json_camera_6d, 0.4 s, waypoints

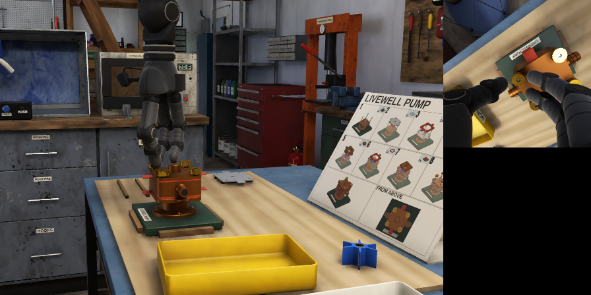R -117 11 992, 0 99 17, 31 -16 94, 28, tips 0 -26 177, 15 24 178, -15 24 178. Base. Camera 331, 1 -99 -16
{"arm": {"position": [-0.117, 0.011, 0.992], "rotation": [-0.950, -0.056, 0.307, 0.312, -0.156, 0.937], "gripper": 0.028, "thumb": [0.000, -0.026, 0.177], "index": [0.015, 0.024, 0.178], "middle": [-0.015, 0.024, 0.178]}, "base": [0.000, 0.000, 0.000]}

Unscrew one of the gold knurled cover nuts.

{"arm": {"position": [-0.116, 0.034, 0.996], "rotation": [-0.862, -0.090, 0.498, 0.506, -0.138, 0.851], "gripper": 0.028, "thumb": [0.000, -0.026, 0.177], "index": [0.015, 0.025, 0.178], "middle": [-0.015, 0.025, 0.178]}, "base": [0.000, 0.000, 0.000]}
